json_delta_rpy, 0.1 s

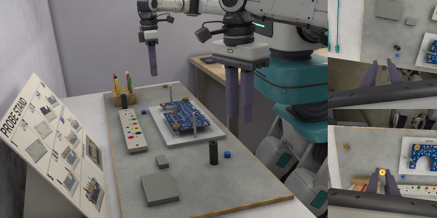R 473 -258 138, 1 -1 -100, 0 100 -1, 20. L 323 342 165, 0 0 -100, 40 -92 0, 32. Base. Camera 550 1031 461, -7 -93 -35, -99 11 -9

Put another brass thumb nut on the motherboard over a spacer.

{"right": {"position": {"x": -7.5, "y": 22.2, "z": 0.3}, "grip": 0.00}}
